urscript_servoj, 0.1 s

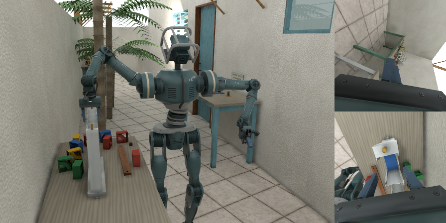R joints 13 133 -39 103 -50 67 -16, 279 -554 427, -2 0 -100, 1 -100 0, 64. L joints 31 88 -87 120 -69 -37 49, 402 345 230, 91 -24 -34, 33 -9 94, 0. Torso joints 492. Base. Camera 1732 -513 865, -93 24 -27, 25 97 0
servoj([0.2323, 2.3177, -0.6782, 1.8032, -0.8803, 1.1636, -0.2815]) # right
rq_move(107) # right
servoj([0.5378, 1.5360, -1.5214, 2.0990, -1.2023, -0.6514, 0.8534]) # left
rq_move(255) # left
set_torso([0.492])
set_base([0.000, 0.000, 0.0000])

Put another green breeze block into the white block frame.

servoj([0.2232, 2.3273, -0.6820, 1.8031, -0.8654, 1.1528, -0.2927]) # right
set_base([0.000, 0.000, -0.0001])
